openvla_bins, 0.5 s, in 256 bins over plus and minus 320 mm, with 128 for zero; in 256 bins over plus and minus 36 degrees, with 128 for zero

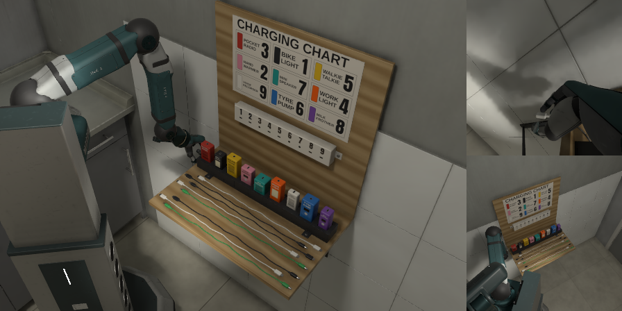R -123 15 1745, 23 81 54, 61 -55 57, 14, tips 15 26 124, 15 67 125, 7 44 75. Base. Camera 1989, 0 -74 -67

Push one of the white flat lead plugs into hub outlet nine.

130 127 128 126 125 137 37 128 128 128 128 128 128 128 128 128 128 128 128
